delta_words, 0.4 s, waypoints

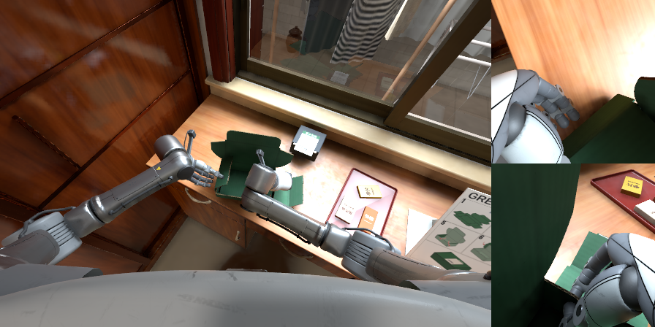R 116 781 408, -18 91 38, 98 19 4, 0, tips 18 43 122, 20 56 122, 7 48 68, -11 46 60. L -116 732 394, 80 60 -9, 57 -79 -24, 67, tips 11 -6 134, 25 -89 135, 7 -89 135, -12 -90 132. Base. Head 2 58. Camera 815, 0 85 53, 100 0 0

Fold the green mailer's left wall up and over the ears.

R down 5 tipaway 0 open 1t504529485i506475481m500500500r500499500 L right 8 down 7 near 3 tipaway 1 ccw 1 tipleft 4 close 7t501493500i500502500m500502500r500502500 B500500500
